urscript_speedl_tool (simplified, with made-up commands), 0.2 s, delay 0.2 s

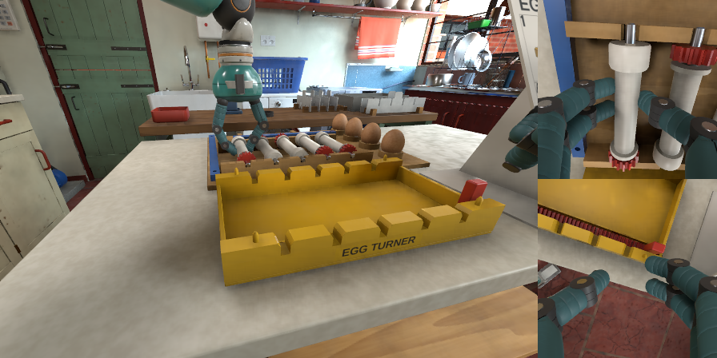R 214 48 173, -9 92 39, 81 -16 57, 32, tips 0 -25 145, 12 24 147, -12 24 146. L -57 131 444, 1 100 -1, 97 0 24, 16, tips 0 17 145, 12 -17 146, -12 -17 146. Base. Head 22 25. Camera 171, 0 42 91, 100 0 0

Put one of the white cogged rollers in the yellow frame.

right: speedl(in_tool([0.000, 0.000, 0.000, 0.00, 0.00, 0.00]), a=5)
right: rq_move(190)
right: set_thumb([0.000, 0.000, 0.000])
right: set_index([0.000, 0.000, 0.000])
right: set_middle([0.000, 0.000, 0.000])
left: speedl(in_tool([-0.012, 0.003, -0.116, 0.00, 0.00, 0.00]), a=5)
left: rq_move(251)
left: set_thumb([0.000, 0.000, 0.000])
left: set_index([0.000, 0.000, 0.000])
left: set_middle([0.000, 0.000, 0.000])
set_base([0.000, 0.000, 0.00])
set_head([0.00, 0.00])
